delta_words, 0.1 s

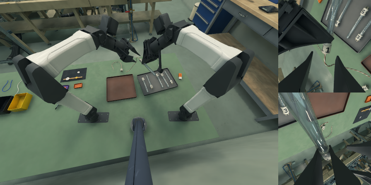R 31 411 431, -62 74 25, -76 -49 -44, 17. L -15 379 436, 67 66 34, -56 75 -35, 42. Camera 627, 0 88 48, 100 0 0

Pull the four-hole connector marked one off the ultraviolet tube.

R right 0 close 10 L right 7 down 23 away 8 tipnear 3 ccw 1
